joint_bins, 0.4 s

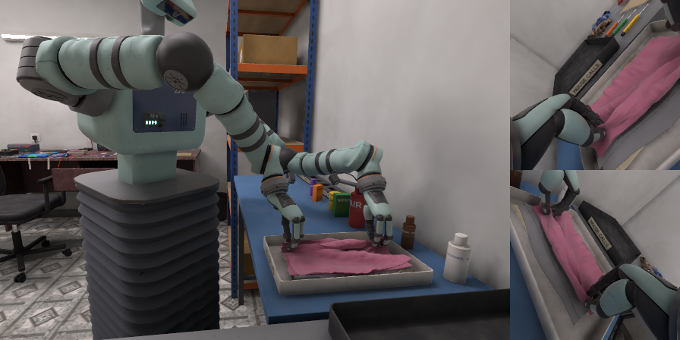R joints 106 5 -113 85 91 -86 162, 455 67 37, 0 0 -100, 92 -40 0, 0, tips 12 34 103, 17 46 105, 4 46 105. L joints 41 28 -13 76 74 -83 -3, 596 200 39, 0 0 -100, -73 69 0, 0, tips 14 -35 104, 18 -47 105, 3 -46 105. Torso joints 242. Base. Camera 735 -409 308, -62 76 -19, 78 63 1

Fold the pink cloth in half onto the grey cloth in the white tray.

128 126 128 128 129 127 130 18 127 115 132 128 137 130 129 134 130 124 130 129 132 129 127 128 23 127 136 130 128 124 129 128 125 128 128 128 128 128
